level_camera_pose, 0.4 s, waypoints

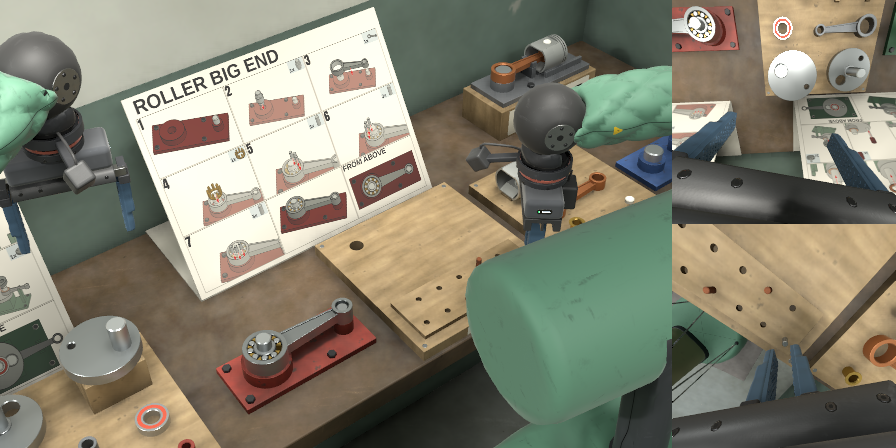R 231 826 898, 0 100 0, 10 0 99, 17. L -338 659 773, -5 100 0, -94 -4 -33, 110. Camera 1743, -3 65 76, 100 5 0
R558706475500600500510500599017 L415665443495600500406496467110

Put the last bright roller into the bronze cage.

R557707475500600500510500599017 L415665443495600500406495467110
